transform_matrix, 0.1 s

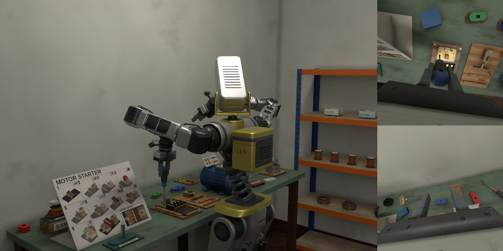R 483 -291 424, 78 0 -62, 0 -100 0, 50. L 413 55 190, 10 0 -99, -6 -100 -1, 32. Base. Camera -971 1449 717, 65 -75 -14, -75 -66 0
right matrix: 0.621 -0.001 0.784 0.483 -0.003 -1.000 0.001 -0.291 0.784 -0.003 -0.621 0.424; gripper: 0.050
left matrix: 0.993 -0.061 0.103 0.413 -0.062 -0.998 0.004 0.055 0.102 -0.010 -0.995 0.190; gripper: 0.032
base: 0.000 0.000 0.000

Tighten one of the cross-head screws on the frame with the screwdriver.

right matrix: 0.621 -0.002 0.784 0.484 -0.003 -1.000 0.000 -0.291 0.784 -0.003 -0.621 0.424
left matrix: 0.824 -0.559 0.090 0.413 -0.557 -0.829 -0.049 0.054 0.102 -0.010 -0.995 0.186; gripper: 0.023
